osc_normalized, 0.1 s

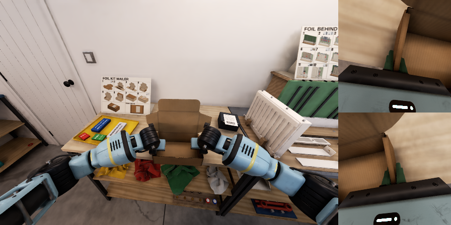R 574 -120 883, 46 2 -89, 4 -100 0, 10. L 556 114 871, 43 1 -90, 1 -100 0, 9. Base. Head 5 35. Camera 160 8 1403, 82 7 -57, 9 -100 0

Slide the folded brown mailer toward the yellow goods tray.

[-0.001, -0.001, -0.033, 0.000, 0.000, 0.000, 0.83, 0.000, 0.000, 0.000, 0.000, 0.000, 0.000, 0.91, 0.000, 0.000, 0.000, 0.000, 0.000]
